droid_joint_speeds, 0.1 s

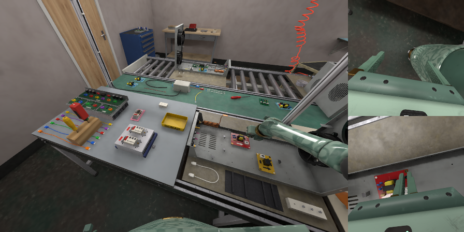R joints 51 54 -73 61 74 -49 -131, 539 -507 856, 39 -14 -91, -34 -94 0, 8. L joints -16 55 -63 92 -28 -33 -80, 112 325 674, 36 -11 -92, -26 -97 1, 110. Torso joints 431. Base. Head -2 45. Camera 120 -3 1471, 71 -2 -71, -3 -100 0

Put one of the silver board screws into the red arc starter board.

[-0.01, -0.03, 0.00, -0.04, -0.01, 0.02, -0.01, 0.97, 0.01, 0.00, -0.01, 0.00, 0.01, 0.01, -0.01, 0.00, 0.000, 0.000, 0.000, 0.00, 0.00, 0.00]
